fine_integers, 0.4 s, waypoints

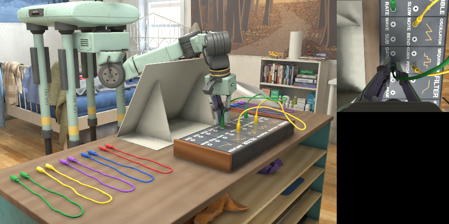R 786 -13 85, -1 22 -97, 100 0 -1, 10. Base. Camera 1338 -928 368, -64 73 -24, 76 65 0
78606,-1347,8462,-21025,-20921,-2248,1050,0,0,0

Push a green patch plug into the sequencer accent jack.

78623,-1332,7150,-21025,-20886,-2197,567,-14,19,0
